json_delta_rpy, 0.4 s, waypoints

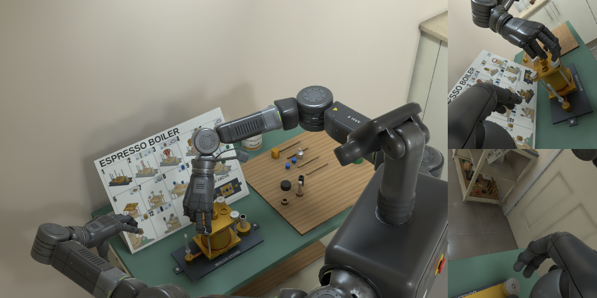R 475 -6 176, -2 3 -100, -39 92 3, 29, tips 15 25 124, 24 69 125, 6 69 125, -10 40 66, -21 39 59. L 597 195 208, -4 -28 -96, 10 95 -28, 96, tips 15 12 123, 21 -106 124, 4 -106 125, -13 -107 122, -28 -104 102. Base. Camera -147 727 1281, 45 -60 -66, -83 -56 -6

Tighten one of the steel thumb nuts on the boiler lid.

{"right": {"position": {"x": 2.5, "y": 4.7, "z": -22.2}, "rotation": {"roll": 0.1, "pitch": -0.4, "yaw": 10.4}, "thumb": {"thumb_x": 0.3, "thumb_y": -0.2, "thumb_z": -0.2}, "index": {"index_x": 0.5, "index_y": 0.3, "index_z": 0.0}, "middle": {"middle_x": 0.0, "middle_y": 0.6, "middle_z": 0.0}, "ring": {"ring_x": 0.0, "ring_y": 0.0, "ring_z": 0.1}, "little": {"little_x": 0.6, "little_y": 0.2, "little_z": -0.8}}, "left": {"position": {"x": 0.0, "y": 0.2, "z": 0.2}, "rotation": {"roll": -0.1, "pitch": 0.0, "yaw": 0.0}}, "base": {"forward": 0.0, "left": 0.1, "turn_left": 0.0}}
